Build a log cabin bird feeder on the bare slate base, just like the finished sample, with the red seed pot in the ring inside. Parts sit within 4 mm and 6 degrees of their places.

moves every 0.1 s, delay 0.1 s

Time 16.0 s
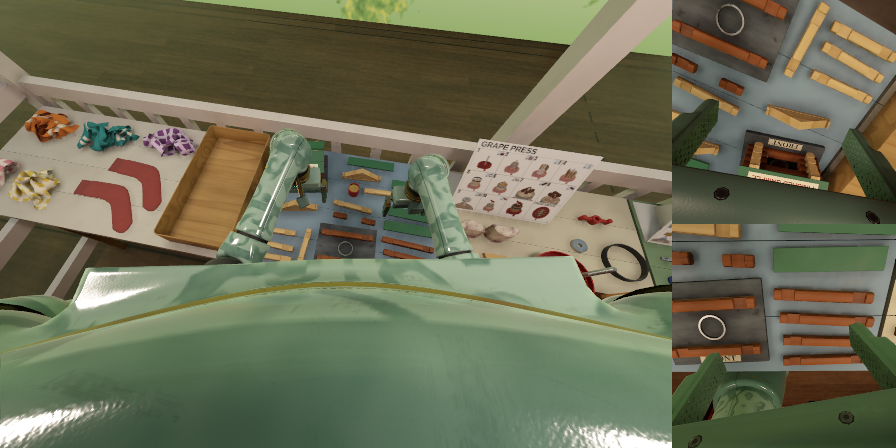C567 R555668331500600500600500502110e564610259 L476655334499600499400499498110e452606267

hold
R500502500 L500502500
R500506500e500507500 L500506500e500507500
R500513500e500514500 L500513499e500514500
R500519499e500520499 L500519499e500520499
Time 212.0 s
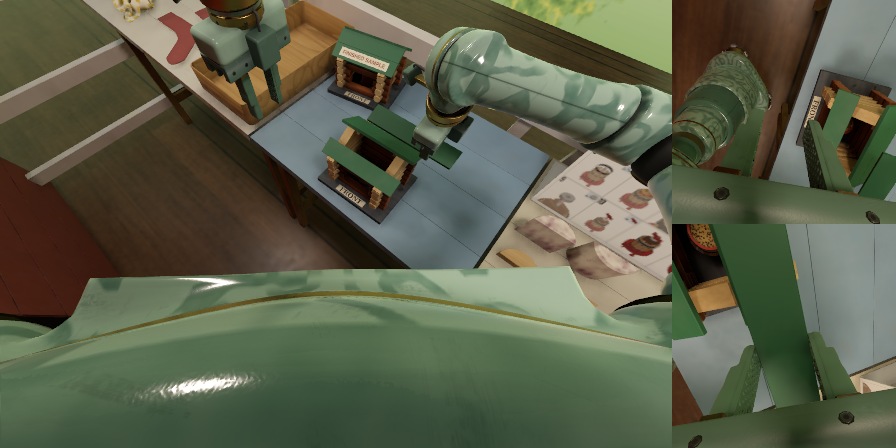C567 R546604341523594527561465571043e604558301 L472574336500600500562500578036e406517305

R454515500505499496500e457511521
R461516499505499497500e462514514
R470514499504499498500e470512508
R484508499502499499500
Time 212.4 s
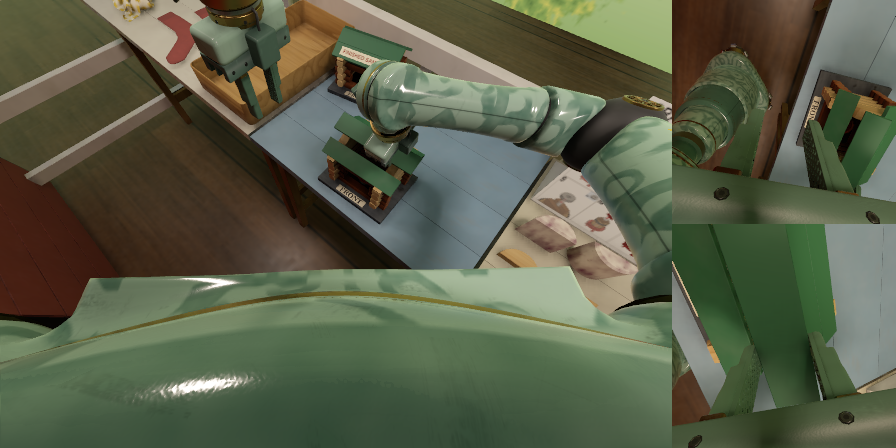C567 R532609341527591532558458569043e588562308 L472573336500600500562500578036e407517305

hold
hold
hold
hold
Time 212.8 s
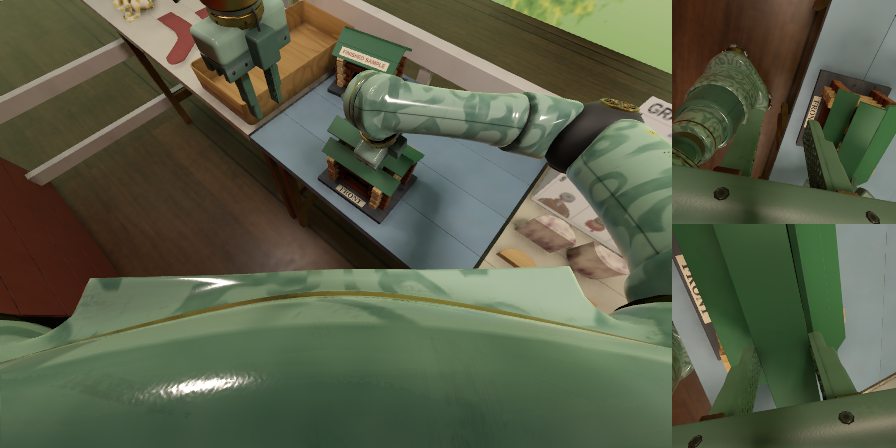C567 R530610341527591533558458570043e586563308 L472573336500600500562500578036e406517305

hold
R501504502
R503509504500501500500
R504513505
R503513505
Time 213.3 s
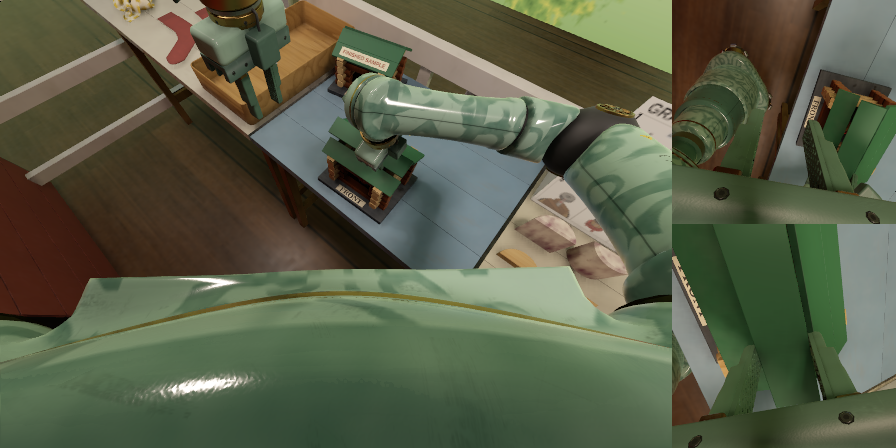C567 R531614343527591532559458569043e586565307 L472573336500600500562500578036e406517305

R502509503
R502505501
hold
hold
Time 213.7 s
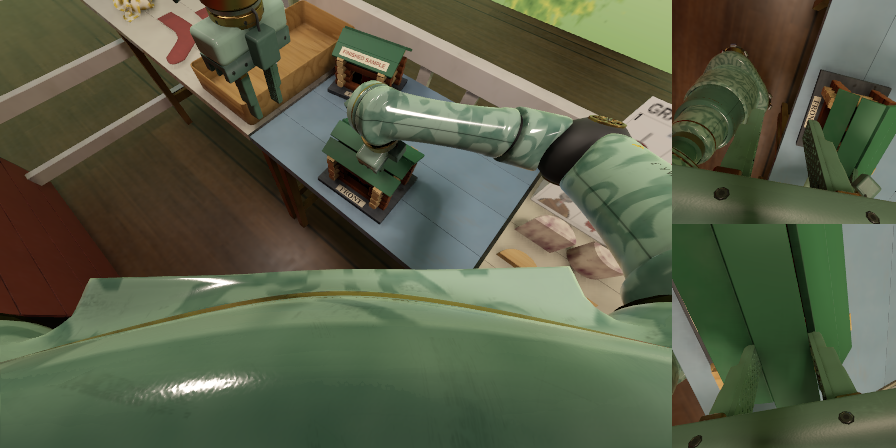C567 R532617343527591532559458569043e587567306 L472573336500600500562500578036e406517305

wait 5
R500500499500500500510
R500500499500500500505
hold
hold
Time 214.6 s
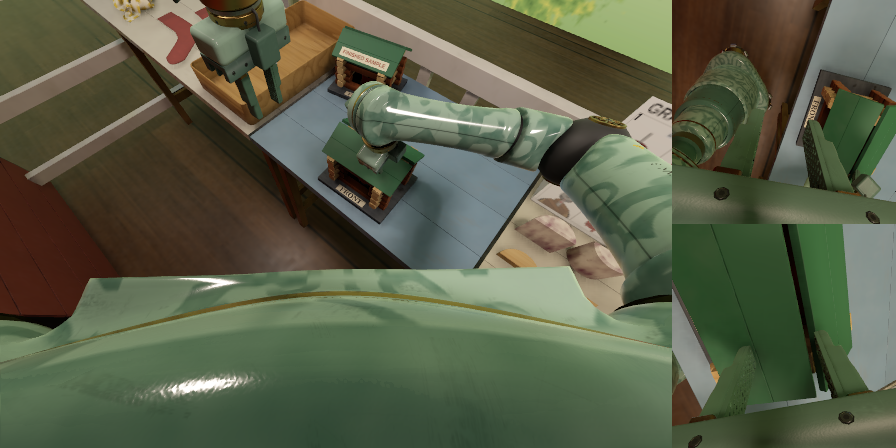C567 R532617343527591532559458569048e587567306 L472573336500600500562500578036e406517305

R503492498500500501500
R508480497498500502500
R519473497495500504500
R534474497492500507500
